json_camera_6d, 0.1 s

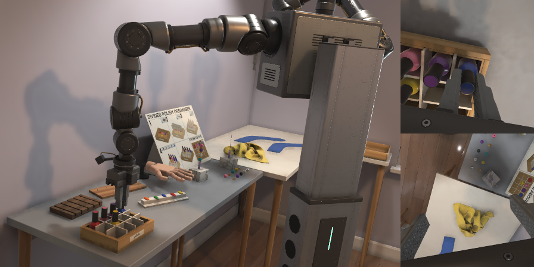R 305 -294 1926, -10 97 22, -99 -8 -12, 110. L -255 225 1366, -11 97 23, 49 -15 86, 17. Base. Camera 628, 10 -97 -23
{"right": {"position": [0.305, -0.294, 1.926], "rotation": [0.103, 0.233, -0.967, -0.989, -0.079, -0.124], "gripper": 0.110}, "left": {"position": [-0.255, 0.225, 1.366], "rotation": [-0.867, -0.203, 0.455, 0.487, -0.147, 0.861], "gripper": 0.017}, "base": [0.000, 0.000, 0.000]}

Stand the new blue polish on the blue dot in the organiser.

{"right": {"position": [0.306, -0.294, 1.926], "rotation": [0.103, 0.233, -0.967, -0.989, -0.079, -0.124], "gripper": 0.110}, "left": {"position": [-0.254, 0.227, 1.366], "rotation": [-0.867, -0.203, 0.456, 0.487, -0.146, 0.861], "gripper": 0.000}, "base": [0.000, 0.000, 0.000]}
